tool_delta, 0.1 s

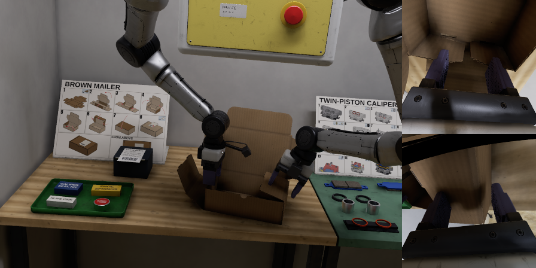R 283 574 1207, -36 93 10, 89 37 -26, 66. L 69 581 1266, 0 100 1, -27 1 -96, 61. Base. Camera 664, 2 33 94, 100 -6 0

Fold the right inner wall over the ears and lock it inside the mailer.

R499496519493500500489 L499500505499500500501 B500500500
